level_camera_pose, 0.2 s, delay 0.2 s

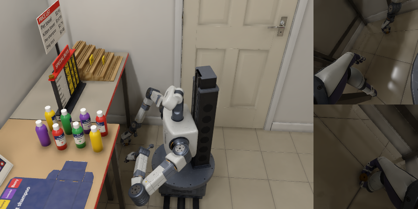R -315 1840 1825, 0 100 0, -99 0 -17, 20, tips 15 26 125, 24 62 126, 6 61 125, -10 40 59, -20 38 54. L -189 1564 1355, -1 100 0, 74 0 -67, 96, tips 15 12 123, 21 -106 124, 4 -106 125, -13 -107 122, -28 -104 102. Base. Camera 1855, -1 61 79, 100 2 0
R421960706500600500401500483020t500500500i500500500m500500500r500500500l500500500 L453891589499600500574500433096t500500500i500500500m500500500r500500500l500500500 B500500500

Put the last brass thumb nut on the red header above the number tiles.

R421956706500600500401500483005t501510498i499495499m500496499r500499500l501500500
